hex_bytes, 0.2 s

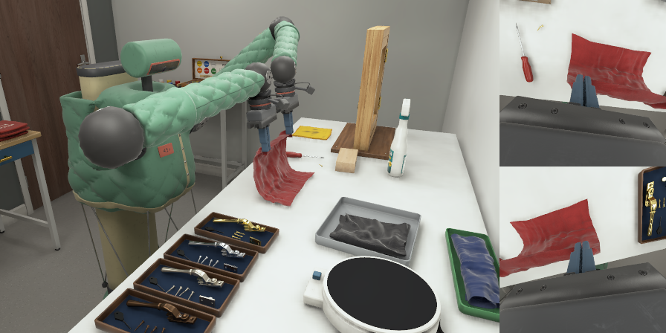R 51 385 1073, 14 99 -7, -45 0 -89, 2. L 140 386 1250, 14 99 -7, -45 0 -89, 2. Base. Camera 558, 0 39 92, 100 0 0

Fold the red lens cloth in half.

6EA80489C8077D5801FA76F08018918017BD7FEF2C800800800
